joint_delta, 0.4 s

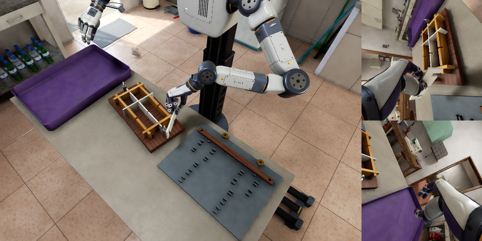R joints 43 98 -57 131 39 -26 30, 485 -365 286, 45 -15 -88, 79 53 31, 37, tips 15 21 124, 24 72 125, 6 73 125, -10 40 66, -21 39 60. L joints 28 55 -46 127 42 -56 -18, 479 171 167, 44 17 -88, -36 93 0, 0, tips 15 -38 124, 24 -54 125, 6 -53 126, -10 -42 56, -22 -42 51. Torso joints 843. Base. Camera 907 588 905, -44 -40 -80, -66 75 -1

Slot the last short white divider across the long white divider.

R500500499500499502501501t500500500i500500500m500499500r500500500l501500499 L584374412426573496341499t501487496i499505498m499506497r500500500l501501501 B500500500
